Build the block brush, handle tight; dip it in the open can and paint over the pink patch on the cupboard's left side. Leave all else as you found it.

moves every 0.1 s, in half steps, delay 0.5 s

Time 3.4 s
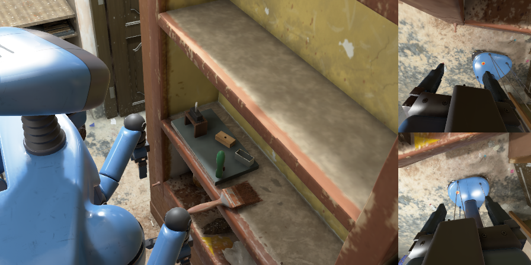C543 R499815435500600501542500409094e471782365 L457814537500600500543500409094e428781467

hold
L504496498502502496500
L508490496504504492500
R502498494500498496500 L514484494506510486500
R504494484502498492500 L522476491509514478500
R511488468506494486500 L526472487511516472500
R517484452511490480500 L528468487511516470500
R524480441515488474500 L524474487509514474500
R526478433517488472500 L516480490505510482500
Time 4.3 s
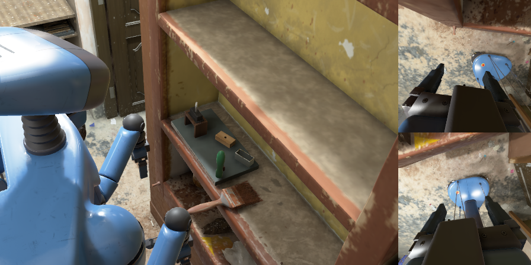C543 R500815435500600501542500409094e471782365 L458813537504600502540500408094e427781466

R526476433517488472500 L508490494502506490500
R524478439517488472500 L504496500
R517482452513490478500
R511488468508494486500
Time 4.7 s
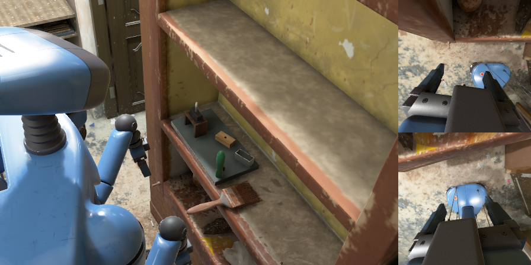C543 R502812427512599507547500412094e468782356 L464807534525596508529500404094e425782461

R506494484504496492500
hold
L500500500
hold
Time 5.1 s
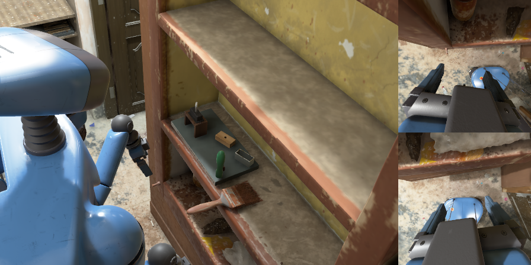C543 R507807413531593521555500417094e457778335 L466805533532594508525500403094e424782459

hold
R500494500 L500494500
R500480500e500482502 L500482500e500482500
R500470500e500466500 L500470500e500466498
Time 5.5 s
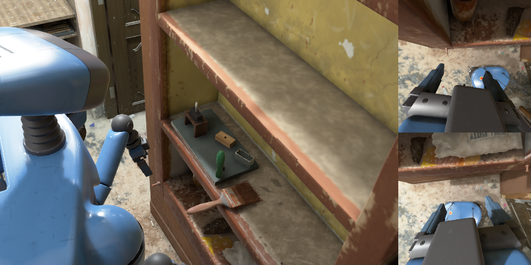C543 R509806410535591525558500418094e453775328 L466805533532595508525500403094e424782459

R500470500e500464498 L500468500e498464496
R498480500e500476498 L498480498e500478498
L500492500
L500498500
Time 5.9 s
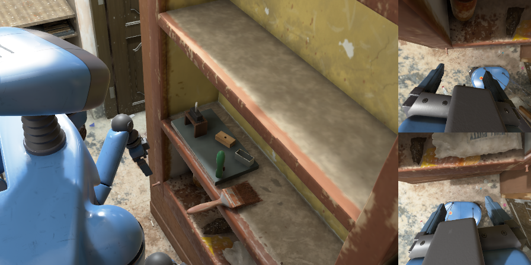C543 R509805410535591524558500418094e453775328 L466804533532595508525500403094e424782459

hold
R502498500
hold
B500501500
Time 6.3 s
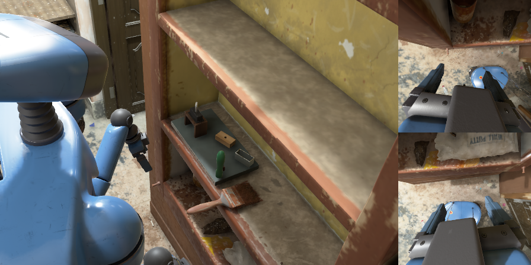C543 R508799410535591524558500418094e453768328 L466799533532595508525500403094e424775459

B498506501
B497513501
B495520502
B493526503
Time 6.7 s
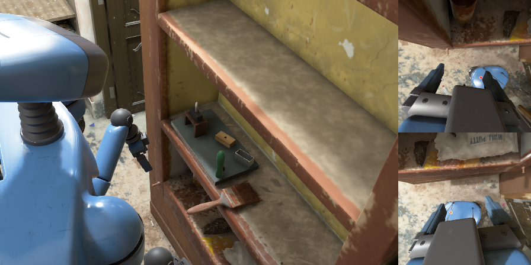C543 R509799410535591524558500418094e453768328 L466799533532595508525500403094e424775459

B491532504
B490537504
B489541504
B489544505
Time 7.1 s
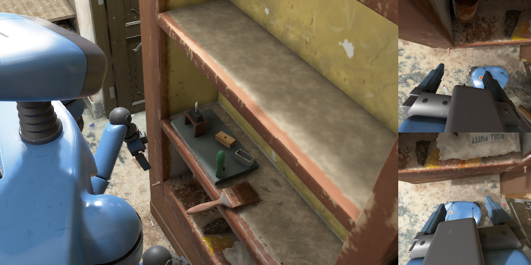C543 R507799413534591525558500418094e451768330 L464798535531595509526500403094e422775461

B488545505
B488545505
B488544505
B489543505
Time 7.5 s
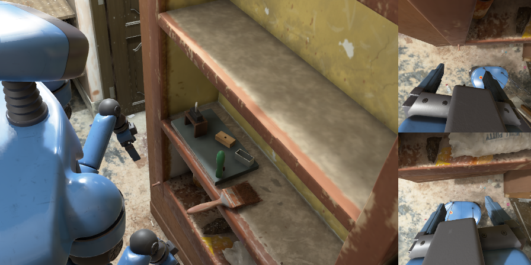C543 R496799426534591525559500419094e443768341 L452799548531595509527500404094e413775472

B489541504
B490537504
B492532504
B493526503
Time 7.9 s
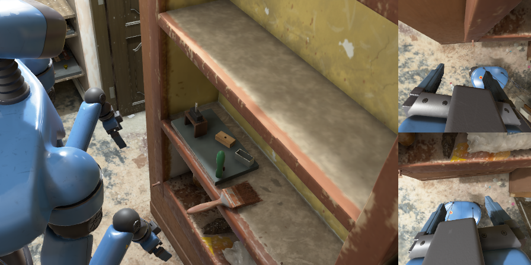C543 R482799443534591525560500420094e430768357 L436799565531595509528500404094e398775487

B495520502
B496514501
B498507501
hold
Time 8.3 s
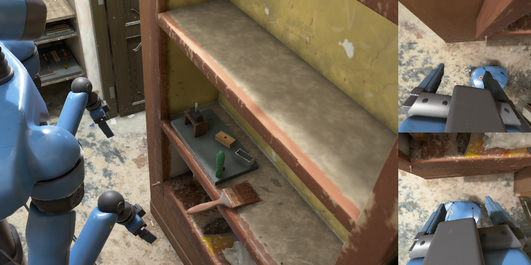C543 R470799458534591526561500421094e419768371 L422799579531595509530500404094e385775501

hold
hold
hold
hold
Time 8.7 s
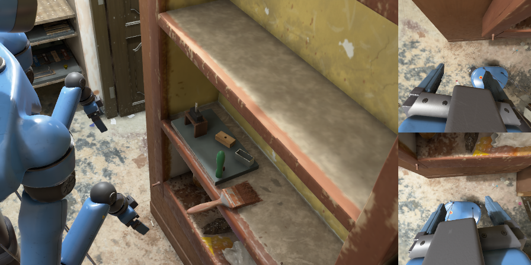C543 R464799465534591526561500421094e413768379 L416799585531595510530500405094e378775509

L498500502
L504494498502502496500
R502498500 L510488494504506490500
R508494504502504498500 L518480491505510482500
